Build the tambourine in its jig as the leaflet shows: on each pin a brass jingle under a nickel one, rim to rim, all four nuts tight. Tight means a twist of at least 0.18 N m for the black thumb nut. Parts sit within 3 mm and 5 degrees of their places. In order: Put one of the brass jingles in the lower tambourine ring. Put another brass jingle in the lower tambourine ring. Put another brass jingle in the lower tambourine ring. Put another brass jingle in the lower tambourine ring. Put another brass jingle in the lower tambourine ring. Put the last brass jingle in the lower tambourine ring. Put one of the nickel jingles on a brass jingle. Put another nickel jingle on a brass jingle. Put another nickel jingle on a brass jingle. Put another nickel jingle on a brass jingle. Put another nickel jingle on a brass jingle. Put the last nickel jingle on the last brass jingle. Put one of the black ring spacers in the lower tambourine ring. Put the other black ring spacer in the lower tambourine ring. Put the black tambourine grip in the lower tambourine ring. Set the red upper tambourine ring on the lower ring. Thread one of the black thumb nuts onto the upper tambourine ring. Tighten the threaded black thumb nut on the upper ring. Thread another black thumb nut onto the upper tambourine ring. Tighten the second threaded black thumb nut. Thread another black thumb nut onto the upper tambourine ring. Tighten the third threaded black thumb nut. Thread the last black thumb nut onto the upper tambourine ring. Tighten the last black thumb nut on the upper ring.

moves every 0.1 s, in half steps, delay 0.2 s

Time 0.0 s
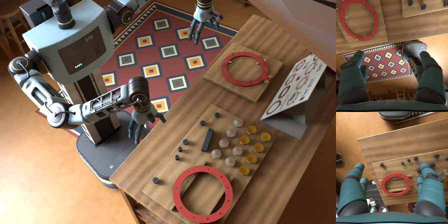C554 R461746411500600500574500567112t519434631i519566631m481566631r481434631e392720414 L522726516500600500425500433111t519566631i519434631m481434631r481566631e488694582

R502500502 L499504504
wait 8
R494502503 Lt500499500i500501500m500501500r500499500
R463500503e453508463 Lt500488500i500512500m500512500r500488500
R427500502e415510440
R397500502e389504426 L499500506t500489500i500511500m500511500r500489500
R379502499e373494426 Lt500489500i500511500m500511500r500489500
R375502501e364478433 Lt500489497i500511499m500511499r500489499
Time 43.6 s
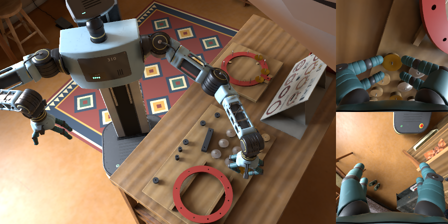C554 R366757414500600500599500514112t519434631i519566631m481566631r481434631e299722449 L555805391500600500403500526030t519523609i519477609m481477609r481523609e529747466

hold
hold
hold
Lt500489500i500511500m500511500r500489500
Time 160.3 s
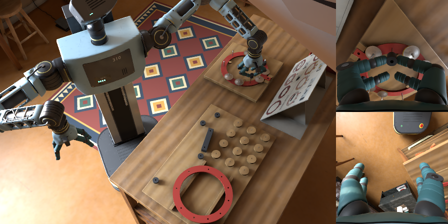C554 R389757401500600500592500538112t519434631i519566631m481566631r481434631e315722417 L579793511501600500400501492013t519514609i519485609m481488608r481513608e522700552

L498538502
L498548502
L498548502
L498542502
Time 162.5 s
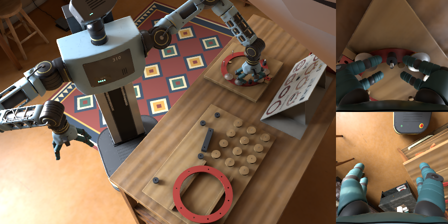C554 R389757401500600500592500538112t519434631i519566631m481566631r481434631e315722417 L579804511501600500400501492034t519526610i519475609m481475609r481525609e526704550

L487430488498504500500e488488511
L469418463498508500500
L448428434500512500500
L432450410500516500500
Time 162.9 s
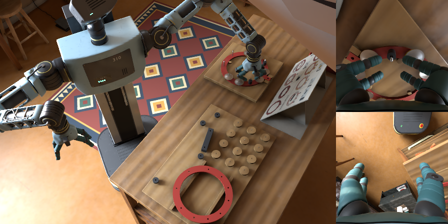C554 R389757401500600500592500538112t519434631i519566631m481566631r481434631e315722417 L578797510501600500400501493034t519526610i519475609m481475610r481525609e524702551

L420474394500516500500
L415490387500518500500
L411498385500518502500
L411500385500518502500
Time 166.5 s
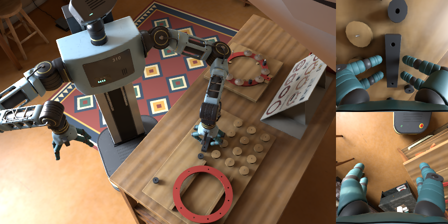C554 R389757401500600500592500538112t519434631i519566631m481566631r481434631e315722417 L521808430500600500407500536034t519526610i519475609m481475610r481525609e535750508

hold
hold
hold
Lt500490499i500505499m500509499r500495499
hold
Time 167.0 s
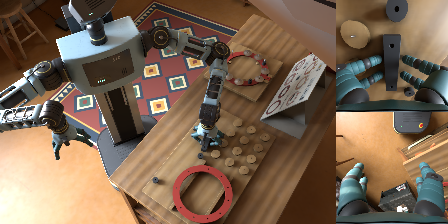C554 R389757401500600500592500538112t519434631i519566631m481566631r481434631e315722417 L521810430500600499407501536034t519526610i519475609m481475610r481525609e535750508

Lt500494500i500505500m500506500r500495500
Li500505500m500501500r500495500
Lt500501500i500499500m500499500r500498500
Lt500497498i500503498m500504498r500497498
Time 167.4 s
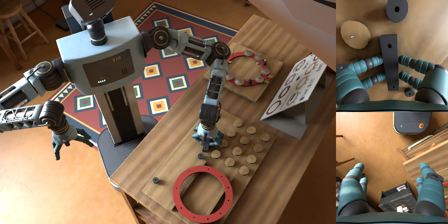C554 R389757401500600500592500538112t519434631i519566631m481566631r481434631e315722417 L521810430500600499407501536022t519517609i519479609m481482609r481521609e535750508

Lt500494496i500507496m500509495r500494496
Lt500492495i500510494m500512493r500491494
L500486502t500494496
L500462502m500509494
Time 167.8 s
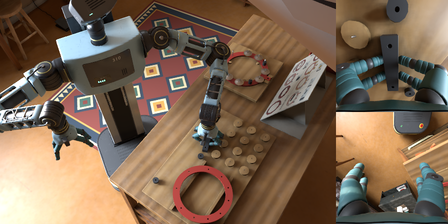C554 R389757401500600500592500538112t519434631i519566631m481566631r481434631e315722417 L521810430500600499407501536020t519516609i519480609m481483609r481519609e535750508

L500430502t500495497
L499404504
L499394504
L499398504
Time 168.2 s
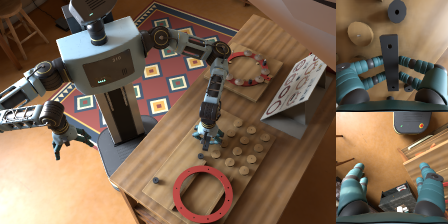C554 R389757401500600500592500538112t519434631i519566631m481566631r481434631e315722417 L521805430500600499407501536019t519516608i519481608m481484609r481519608e536749508

L500420502
L500452502
hold
hold
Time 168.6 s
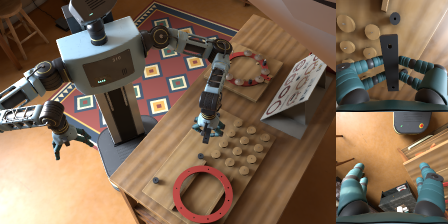C554 R389757401500600500592500538112t519434631i519566631m481566631r481434631e315722417 L521789430501600499407501536018t519516608i519481608m481484609r481519608e537745507

L499498504
hold
hold
B502497500
B507488500
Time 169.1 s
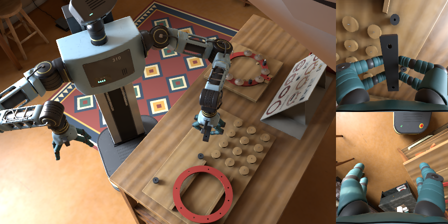C554 R389757401500600500592500538112t519434631i519566631m481566631r481434631e315722417 L521787430500600499407501536018t519516608i519481608m481484609r481519608e537744506

B514474501
B521461501
B526452501
B529447501
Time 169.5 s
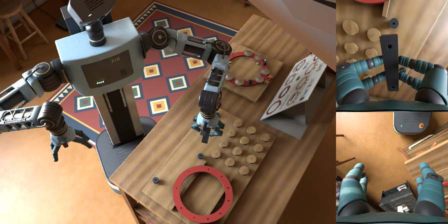C554 R387756397499600500592501538112t519434631i519566631m481566631r481434631e312722413 L518787427500600499407500536018t519516608i519481608m481484609r481519608e534745502

B529446501
B528450501
B524458501
B518468501
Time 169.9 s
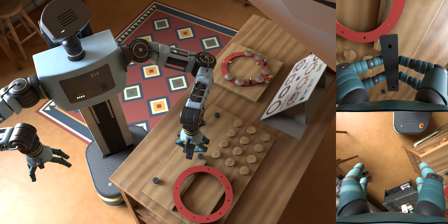C554 R368757378501600500592499538112t519434631i519566631m481566631r481434631e298722393 L501786407501600499407501536018t519516608i519481608m481484609r481519608e518745483

L501500508 B510481500
hold
hold
hold
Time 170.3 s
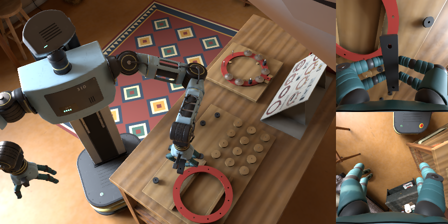C554 R360757364500600500592500539112t519434631i519566631m481566631r481434631e289722380 L492786395501600500406501535018t519516608i519481608m481484609r481519608e509744472

hold
hold
hold
hold
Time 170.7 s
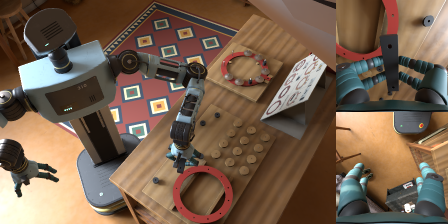C554 R361757365500600500592500539112t519434631i519566631m481566631r481434631e289722380 L493787396500600499407501535018t519516608i519481608m481484609r481519608e509745472

hold
hold
hold
hold
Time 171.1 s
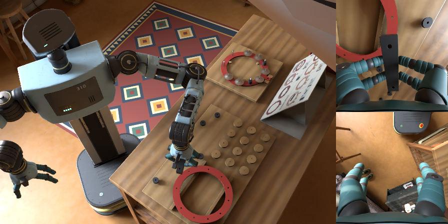C554 R360757365500600500592500538112t519434631i519566631m481566631r481434631e289722380 L492787395501600499407501536018t519516608i519481608m481484609r481519608e508745471

Lt500495498
hold
R501500504 L501500506
L511502526
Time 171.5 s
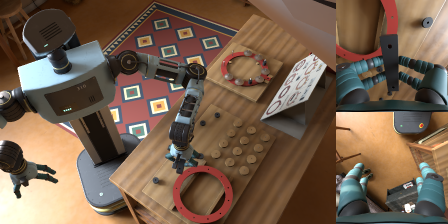C554 R360757365500600500592500539112t519434631i519566631m481566631r481434631e289722380 L492787395501600499407501536019t519516608i519481608m481484609r481519608e508745471

L521502549500502500500
L535502584500504500500
L547502610500506500500
L555502629500508500500
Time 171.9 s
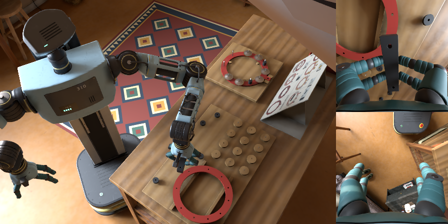C554 R360757365500600500592500539112t519434631i519566631m481566631r481434631e289722380 L493787398501600499407501536019t519516609i519481608m481484609r481519608e509743474

L560502637500508500500
L561502642500508500500
L561502642502508502500
L561502644502506502500e442368585
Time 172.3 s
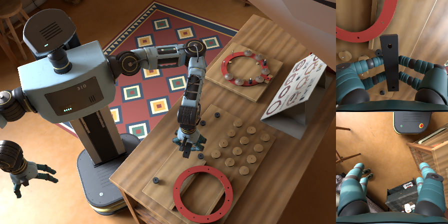C554 R360757365500600500592500539112t519434631i519566631m481566631r481434631e289722380 L501787415501600499408501539019t519516609i519481608m481484608r481519608e510728494

L561500644502506502500e433392574
L563500644500506500500
L561502644500506500500
L561502642500508500500
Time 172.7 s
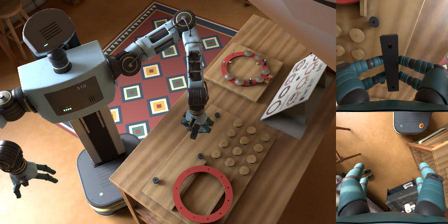C554 R360757365500600500592500539112t519434631i519566631m481566631r481434631e289722380 L510787436501600499410501543019t519516609i519481608m481484608r481519608e501705509

L561502642500508500500
L561502642502508500500
L561504642502506500500
L561504642502508500500
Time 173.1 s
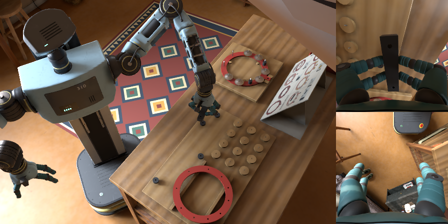C554 R360757365500600500592500539112t519434631i519566631m481566631r481434631e289722380 L519788458500600498411501547019t519516609i519481608m481484608r481519608e489694519

L561504642
L561504642502508500500
L561504642502508500500
L561504642502508498500
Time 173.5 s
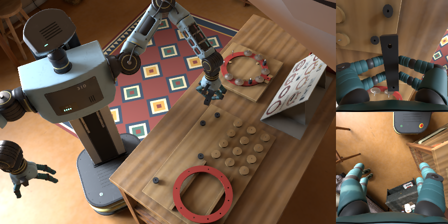C554 R360757365500600500592500539112t519434631i519566631m481566631r481434631e289722380 L529788480500600499413501550019t519516609i519481608m481484608r481519608e481692525

L561504642502508498500
L561504640500508498500
L561504642500508500500
L561504640502508500500
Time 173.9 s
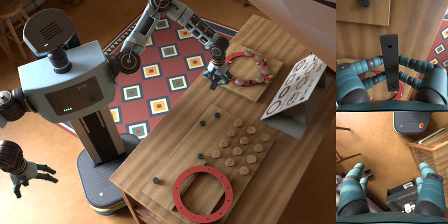C554 R360757365500600500592500539112t519434631i519566631m481566631r481434631e289722380 L538788501500600499415501553019t519516609i519481608m481484608r481519608e478695529

L561504640502506500500
L561508640502506498500
L560512637502506498500
L554520622502508498500
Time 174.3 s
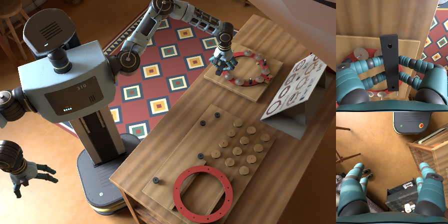C554 R360757365500600500592500539112t519434631i519566631m481566631r481434631e289722380 L547789523500600498418501557019t519516609i519481608m481484608r481519608e479702531

L547526601
L533524567
L521516537
hold
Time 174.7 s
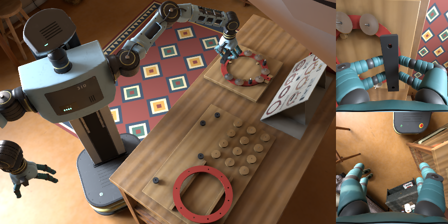C554 R360757365500600500592500539112t519434631i519566631m481566631r481434631e289722380 L555791543500600498420501560019t519516609i519481608m481484608r481519608e485712530

hold
hold
hold
L504504503500502500500
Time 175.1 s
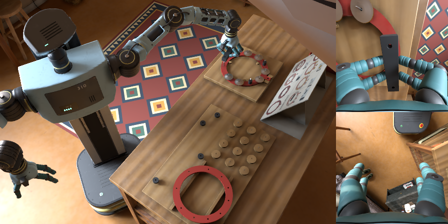C554 R360757365500600500592500539112t519434631i519566631m481566631r481434631e289722380 L557792547500600499420501560019t519516609i519481608m481484608r481519608e488716529

L505508505500506500500
L505512507500512500500
L505516507500516500500
L505518505500514500500
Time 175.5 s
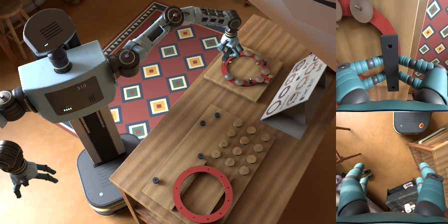C554 R360757365500600500592500539112t519434631i519566631m481566631r481434631e289722380 L558793547501600499421501561019t519516609i519481608m481484608r481519608e488716529

L505520505
L503518505
L503518505
hold
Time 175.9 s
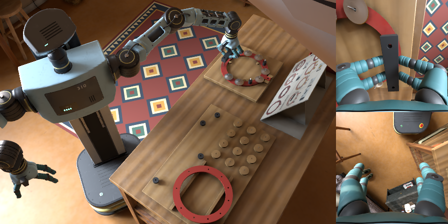C554 R360757365500600500592500539112t519434631i519566631m481566631r481434631e289722380 L558795547501600499426501567019t519516609i519481608m481484608r481519608e489717528

hold
hold
hold
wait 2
L503506505
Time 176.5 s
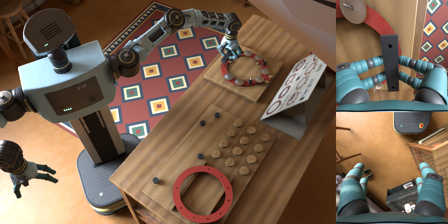C554 R360757365500600500592500539112t519434631i519566631m481566631r481434631e289722380 L558796547501600499426501567019t519516609i519481608m481484608r481519608e489718528

L505506505
hold
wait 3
L503518505
L503532505
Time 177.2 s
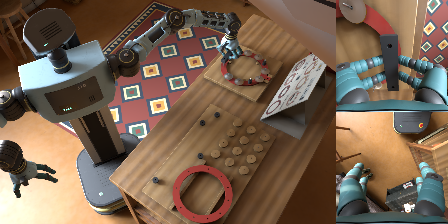C554 R360757365500600500592500539112t519434631i519566631m481566631r481434631e289722380 L558797547501600499426501567019t519516609i519481608m481484608r481519608e489719528

L503542505
L503544505
L503536505
L503526505
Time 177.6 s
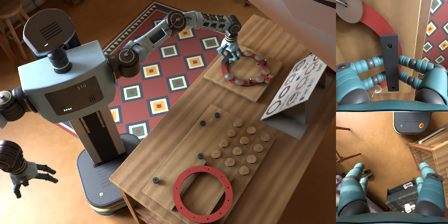C554 R360757365500600500592500539112t519434631i519566631m481566631r481434631e289722380 L558801547501600499426501567019t519516609i519481608m481484608r481519608e490721527

hold
hold
L504506503
hold
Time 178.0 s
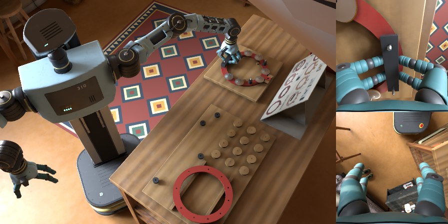C554 R360757365500600500592500539112t519434631i519566631m481566631r481434631e289722380 L558804547501600499426501567019t519516609i519481608m481484608r481519608e491723527

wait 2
Lt500498499i500504498m500505497r500495497
Lt500500499i500500499m500500501r500499500
Lt500502500i500498500m500498500r500502500
Lt500504500i500496500m500496500r500504500
Lt500510502i500493504m500491501r500508503
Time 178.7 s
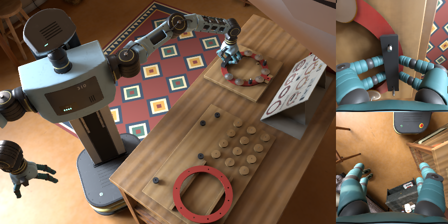C554 R360757365500600500592500539112t519434631i519566631m481566631r481434631e289722380 L558804547501600499426501567021t519517609i519480608m481483609r481519609e491723527

Lt500510502i500493504m500491502r500508503
Lt500506502i500497502m500494502r500504502
Li500499500
L503488505
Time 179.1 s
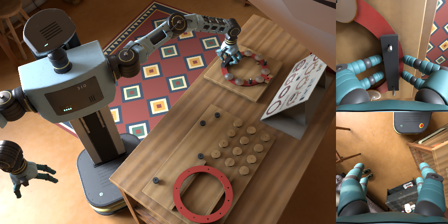C554 R360757365500600500592500539112t519434631i519566631m481566631r481434631e289722380 L558804547501600499426501567037t519526611i519473612m481475610r481527611e491723527

L503458505
L497434490500506502500
L487420460500514502500
L474430424500524502500
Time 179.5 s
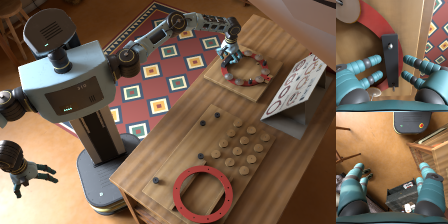C554 R360757365500600500592500539112t519434631i519566631m481566631r481434631e289722380 L558801547501600499426501567037t519527611i519473611m481473611r481527611e490722527

L464450394500530500500e453414520
L459472373498532500500
L454490364498534500500
L453498360498534502500
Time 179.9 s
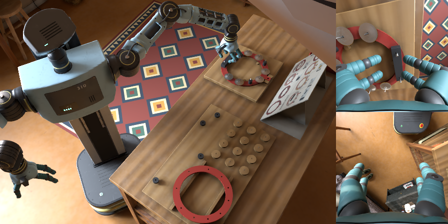C554 R360757365500600500592500539112t519434631i519566631m481566631r481434631e289722380 L554790536500600500434500575037t519527611i519473611m481473611r481527611e484711530

L451502360498534502500
L451502360498534502500
L451502360498532502500
L451504360498532502500
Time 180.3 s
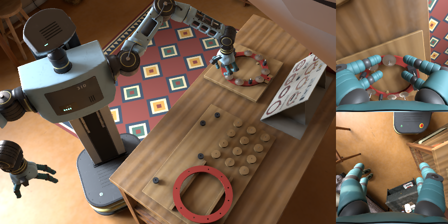C554 R360757365500600500592500538112t519434631i519566631m481566631r481434631e289722380 L547789514500600500448500586037t519527611i519473611m481473611r481527611e480703531

L451504358496534501500
L451504358496534501500
L451502360498534502500
L451504360498534502500
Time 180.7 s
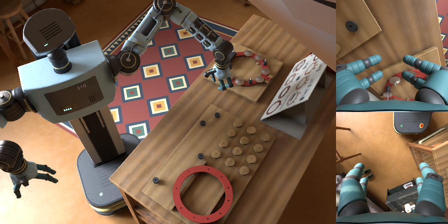C554 R360757365500600500592500539112t519434631i519566631m481566631r481434631e289722380 L540789492500600500464500593037t519527611i519473611m481473611r481527611e482700529

L450504362498532502500
L450504362498532502500
L452502362498532500500
L452502362498534500500
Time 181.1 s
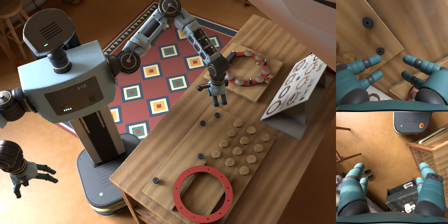C554 R360757365500600500592500539112t519434631i519566631m481566631r481434631e289722380 L532789469500600500481500598037t519527611i519473611m481473611r481527611e487701524

L453502360498534500500
L450502362498534502500
L450502362498532502500
L452502362498532500500
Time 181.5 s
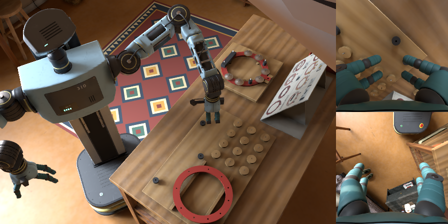C554 R360757365500600500592500539112t519434631i519566631m481566631r481434631e289722380 L525789447500600500500500600037t519527611i519473611m481473611r481527611e497706517

L452502362498532500500
L452502362498532500500
L450502362498532500500
L450500362498532500500e522598358
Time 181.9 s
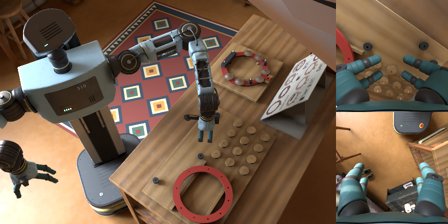C554 R360757365500600500592500539112t519434631i519566631m481566631r481434631e289722380 L517790425499600500517500599037t519527611i519473611m481473611r481527611e506718504

L450500362498534500500e509584350
L450500362498534500500
L450500362498534498500
L450500362498532498500
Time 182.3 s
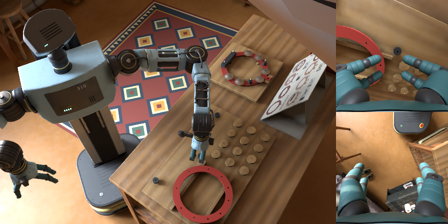C554 R360757365500600500592500538112t519434631i519566631m481566631r481434631e289722380 L510790403499600500534500594037t519527611i519473611m481473611r481527611e511733484

L450502362498532498500
L450504362498534500500
L450506362498534500500
L452516364496534497500
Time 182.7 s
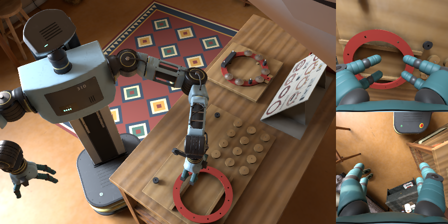C554 R360757365500600500592500538112t519434631i519566631m481566631r481434631e289722380 L502789381499600501550500587037t519527611i519473611m481473611r481527611e508741462

L454532368496532497500
L461550390496530497500
L471568419496528497500
L484564455496522497500
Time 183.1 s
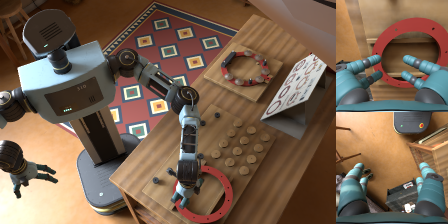C554 R360757365500600500592500538112t519434631i519566631m481566631r481434631e289722380 L495792359498600501565500576037t519527611i519473611m481473611r481527611e498742440

L495546481
hold
hold
hold
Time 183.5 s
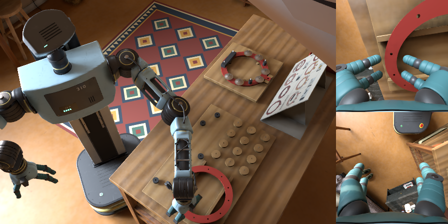C554 R360757365500600500592500539112t519434631i519566631m481566631r481434631e289722380 L491801351499600501573500569037t519527611i519473611m481473611r481527611e489744429

hold
hold
L499514506
L497526506
L497536506
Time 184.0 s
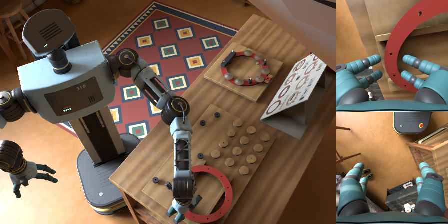C554 R360757365500600500592500538112t519434631i519566631m481566631r481434631e289722380 L492802350499600500573501568037t519527611i519473611m481473611r481527611e488744429

L499536506
L499530506
L499522506
hold
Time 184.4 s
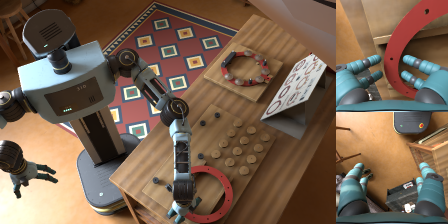C554 R360757365500600500592500539112t519434631i519566631m481566631r481434631e289722380 L491807351499600500573501568037t519527611i519473611m481473611r481527611e487746429

hold
hold
hold
Lt500497498i500503498m500503498r500497498
